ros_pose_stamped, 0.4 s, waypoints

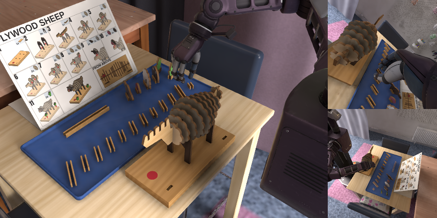R 458 -134 171, 3 1 -100, 11 99 1, 17, tips 18 27 104, 18 56 105, 3 57 105, -8 34 55, -18 33 50. Base. Camera -8 492 712, 50 -57 -65, -75 -66 0
pose: {position: {x: 0.4576, y: -0.1344, z: 0.1706}, orientation: {x: 0.055, y: 0.998, z: 0.004, w: 0.014}}
gripper: {position: 0.0168}
thumb: {thumb_x: 0.0178, thumb_y: 0.0270, thumb_z: 0.1044}
index: {index_x: 0.0178, index_y: 0.0559, index_z: 0.1051}
middle: {middle_x: 0.0034, middle_y: 0.0568, middle_z: 0.1053}
ring: {ring_x: -0.0083, ring_y: 0.0338, ring_z: 0.0555}
little: {little_x: -0.0181, little_y: 0.0327, little_z: 0.0500}
base: {forward: 0.0000, left: 0.0000, turn_left: 0.000}

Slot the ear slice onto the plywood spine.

pose: {position: {x: 0.6012, y: -0.1046, z: 0.1077}, orientation: {x: 0.187, y: 0.980, z: -0.013, w: 0.067}}
gripper: {position: 0.0173}
thumb: {thumb_x: 0.0181, thumb_y: 0.0265, thumb_z: 0.1049}
index: {index_x: 0.0178, index_y: 0.0554, index_z: 0.1054}
middle: {middle_x: 0.0041, middle_y: 0.0566, middle_z: 0.1053}
ring: {ring_x: -0.0083, ring_y: 0.0341, ring_z: 0.0557}
little: {little_x: -0.0180, little_y: 0.0329, little_z: 0.0502}
